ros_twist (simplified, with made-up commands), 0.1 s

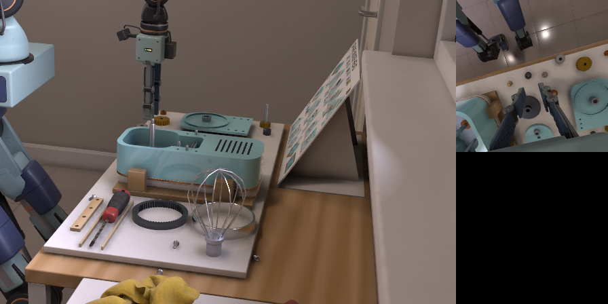R 346 130 830, -1 -1 -100, 5 100 -1, 35. Base. Camera 687 -1519 1366, -8 93 -35, 99 11 6

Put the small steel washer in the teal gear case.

twist: {linear: {x: -0.029, y: 0.125, z: -0.069}, angular: {x: 0.00, y: 0.00, z: 0.00}}
gripper: {position: 0.035}
cmd_vel: {linear: {x: 0.000, y: 0.000}, angular: {z: 0.00}}
